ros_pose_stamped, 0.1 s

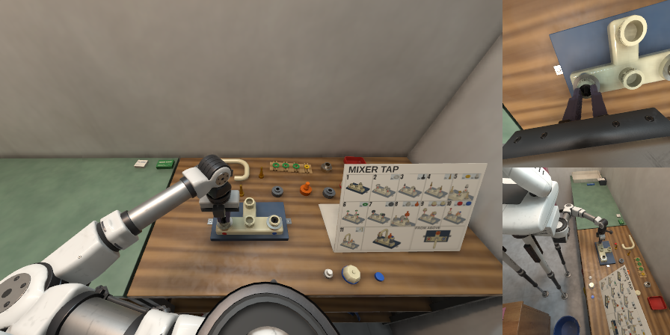R 554 170 887, 0 0 -100, 20 -98 0, 18. Base. Head 11 45. Camera 250 16 1446, 70 14 -70, 20 -98 0
pose: {position: {x: 0.5541, y: 0.1696, z: 0.8874}, orientation: {x: -0.995, y: -0.098, z: -0.001, w: 0.000}}
gripper: {position: 0.0175}
base: {forward: 0.0000, left: 0.0000, turn_left: 0.000}
head: {pan: 0.197, tilt: 0.779}

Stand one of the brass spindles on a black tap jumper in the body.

pose: {position: {x: 0.5541, y: 0.1696, z: 0.8909}, orientation: {x: -0.995, y: -0.098, z: -0.001, w: 0.000}}
head: {pan: 0.200, tilt: 0.778}
